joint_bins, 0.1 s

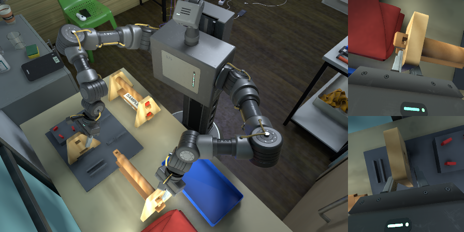R joints 117 19 -120 104 -66 -10 3, 622 -183 892, 49 -9 -87, -19 -98 0, 42. L joints 113 40 -109 109 -65 -10 -33, 611 255 911, 49 -9 -87, -19 -98 -1, 18. Torso joints 594. Base. Camera 810 467 1880, -45 -34 -83, -60 80 0

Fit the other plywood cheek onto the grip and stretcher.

128 128 128 128 128 128 128 98 128 128 128 128 128 128 128 3 128 128 128 128
